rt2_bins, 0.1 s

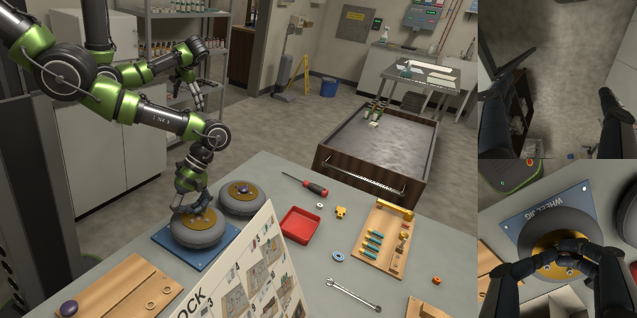R 517 100 76, 5 6 -100, 42 91 8, 0, tips 0 -8 128, 12 10 132, -12 4 129. L 167 551 193, 4 13 -99, -98 17 -1, 126, tips 0 75 145, 12 -74 147, -12 -74 147. Base. Camera 879 -456 648, -35 79 -50, 88 46 12

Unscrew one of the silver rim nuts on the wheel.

0 128 129 128 125 130 173 255 128 128 128 128 128 128 128 128 128 128 128 128 128 128 128 0 128 128 128 128 128 128 128 128 128 128 128 128
